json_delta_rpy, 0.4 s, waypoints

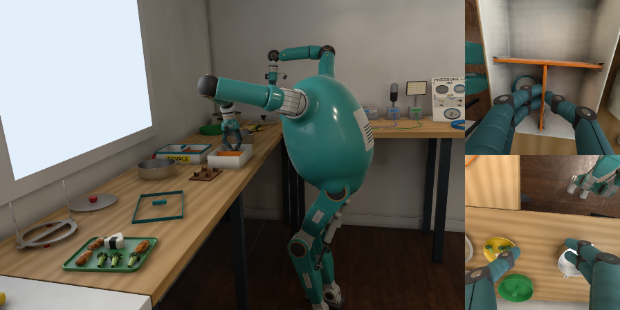R 398 -388 244, 8 3 -100, -34 94 0, 70, tips 0 -44 146, 12 43 147, -12 43 147. L 390 129 55, -8 -2 -100, 97 21 -8, 0, tips 0 9 144, 12 -6 146, -12 -7 146. Base. Camera -521 1713 507, 49 -84 -26, -87 -49 -7

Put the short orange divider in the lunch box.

{"right": {"position": {"x": 0.0, "y": 0.0, "z": -0.5}, "thumb": {"thumb_x": 0.0, "thumb_y": 0.2, "thumb_z": 0.0}, "index": {"index_x": 0.0, "index_y": 0.4, "index_z": 0.0}, "middle": {"middle_x": 0.0, "middle_y": 0.4, "middle_z": 0.0}}, "left": {"position": {"x": 0.0, "y": 0.0, "z": -6.0}, "grip": 0.03, "thumb": {"thumb_x": 0.0, "thumb_y": 3.5, "thumb_z": 0.2}, "index": {"index_x": 0.0, "index_y": -3.6, "index_z": 0.1}, "middle": {"middle_x": 0.0, "middle_y": -3.4, "middle_z": 0.2}}, "base": {"forward": 0.0, "left": -0.2, "turn_left": 0.0}}
